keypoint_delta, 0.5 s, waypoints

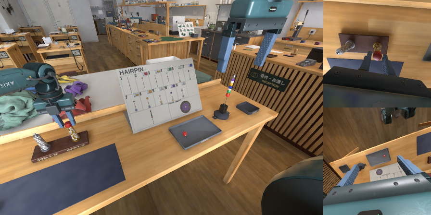R 195 105 329, 0 100 0, -93 0 -36, 110. L -375 365 398, -1 100 1, 95 1 31, 31. Base. Camera 476, 0 59 81, 100 0 0

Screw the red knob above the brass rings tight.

L500499501461500533540501464 B500500500
